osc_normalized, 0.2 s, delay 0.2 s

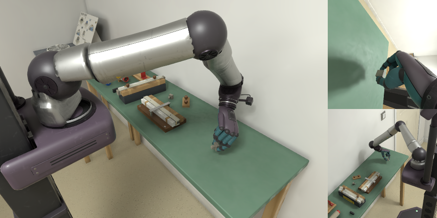R 454 -198 53, -45 21 -87, -43 -90 0, 8, tips 15 30 124, 15 62 125, 6 44 64, -10 41 57, -21 40 52. Base. Camera -29 -531 594, 50 66 -56, 77 -63 -5

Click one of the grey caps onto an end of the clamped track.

[-0.001, 0.181, 0.007, -0.012, -0.006, -0.325, 1.00, -0.006, -0.011, 0.006, -0.006, 0.013, 0.002, 0.000, 0.000, 0.000, 0.002, 0.011, -0.005, 0.000, 0.000, 0.000, 0.000, 0.000, 0.000]
